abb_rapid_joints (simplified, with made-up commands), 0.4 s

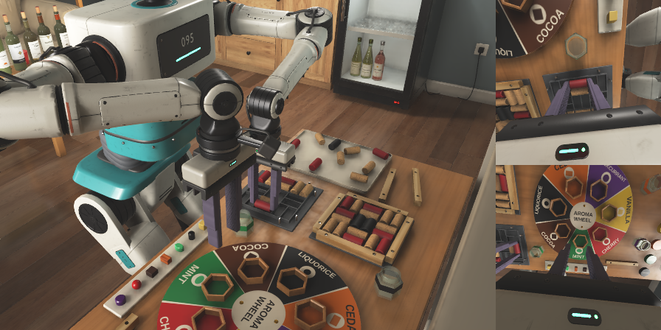R joints 120 64 -116 116 -78 86 -122, 400 -300 167, 0 0 -100, -17 -99 0, 40. L joints 92 5 -106 100 -91 74 -1, 358 -39 37, 0 0 -100, -100 9 0, 44. Torso joints 290. Base. Camera 688 -773 668, -38 75 -55, 89 45 -1
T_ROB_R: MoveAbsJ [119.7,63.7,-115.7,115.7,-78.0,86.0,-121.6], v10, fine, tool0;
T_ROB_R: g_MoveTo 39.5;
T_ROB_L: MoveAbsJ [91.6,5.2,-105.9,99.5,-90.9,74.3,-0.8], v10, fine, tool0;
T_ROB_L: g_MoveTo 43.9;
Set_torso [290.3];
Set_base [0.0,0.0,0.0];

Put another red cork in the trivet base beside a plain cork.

T_ROB_R: MoveAbsJ [119.6,63.6,-115.7,115.4,-78.0,86.0,-121.8], v10, fine, tool0;
T_ROB_L: MoveAbsJ [89.8,4.7,-107.4,98.4,-92.6,72.9,-1.0], v30, fine, tool0;
T_ROB_L: g_MoveTo 36.2;
